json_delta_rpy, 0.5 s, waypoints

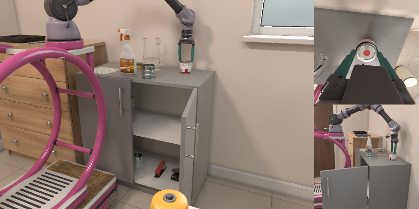R 777 -535 885, 0 0 -100, 0 -100 0, 69. Camera -766 -1034 1172, 86 39 -34, 41 -91 0

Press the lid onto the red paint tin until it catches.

{"arm": {"position": {"x": -0.1, "y": -0.2, "z": -0.6}, "grip": 1.00}}
